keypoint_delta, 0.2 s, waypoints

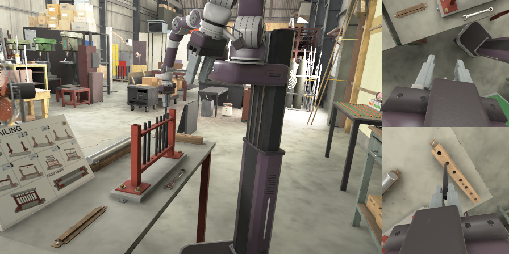R -140 297 1745, 0 100 2, 72 -1 69, 11. L 19 54 791, -24 94 25, 71 0 70, 42. Base. Camera 527, 1 24 97, 100 -5 0

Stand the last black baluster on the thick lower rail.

R492470455507499502489500488 L500500498500501501500501501 B500500500
